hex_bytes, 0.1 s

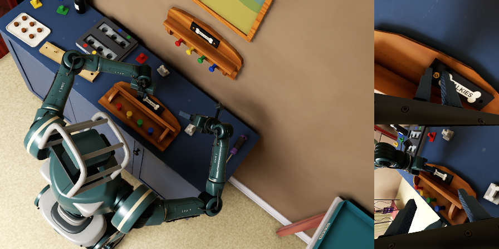R 238 1453 652, -56 62 55, 79 59 13, 75. L 39 1634 824, 0 100 0, 96 0 -27, 17. Base. Camera 1671, 14 91 38, 99 -16 0

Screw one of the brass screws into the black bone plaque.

800800800800800800505800800800800800800D95800800800
